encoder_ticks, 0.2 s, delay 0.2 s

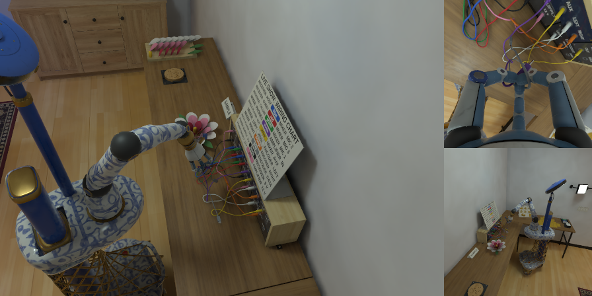R joints 61 29 74 120 118 -50 -37, 511 -59 231, 32 -22 -92, -11 -98 19, 0, tips 0 -9 133, 5 2 130, -6 7 134. Torso joints 589. Base. Camera 27 -902 1430, 38 56 -74, 86 -51 5
2742,2381,2886,3415,3390,1484,1626,0,0,-9,133,5,2,130,-6,7,134,589,0,0,2048

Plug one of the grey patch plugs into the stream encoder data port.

2745,2381,2887,3416,3389,1486,1626,0,0,0,127,-2,-1,126,5,-2,124,589,0,0,2048
